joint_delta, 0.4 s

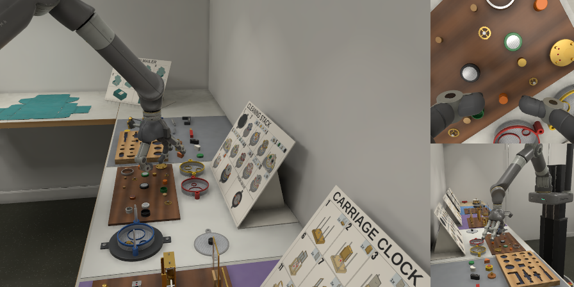R joints -30 51 -25 95 19 46 -49, 637 122 73, 3 1 -100, 90 44 3, 39, tips 0 -32 158, 30 124 157, 0 30 160, -30 124 157. Torso joints 874. Base. Camera 188 -901 613, 52 76 -38, 83 -56 2

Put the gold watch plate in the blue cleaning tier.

R411613409332546605798499t500500500i500500500m500500500r500500501 B500500500
